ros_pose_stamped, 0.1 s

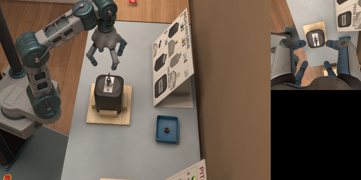R 402 224 336, 0 -1 -100, 81 -59 0, 90, tips 0 -55 157, 55 0 157, 0 55 157, -54 0 157. Base. Camera 860 -593 1360, -22 56 -80, 91 41 3
pose: {position: {x: 0.4024, y: 0.2241, z: 0.3359}, orientation: {x: 0.891, y: 0.455, z: -0.001, w: 0.003}}
gripper: {position: 0.0904}
thumb: {thumb_x: 0.0000, thumb_y: -0.0549, thumb_z: 0.1570}
index: {index_x: 0.0545, index_y: 0.0000, index_z: 0.1570}
middle: {middle_x: 0.0000, middle_y: 0.0545, middle_z: 0.1571}
ring: {ring_x: -0.0544, ring_y: 0.0000, ring_z: 0.1575}
base: {forward: 0.0000, left: 0.0000, turn_left: 0.000}

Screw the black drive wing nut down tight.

finished: true
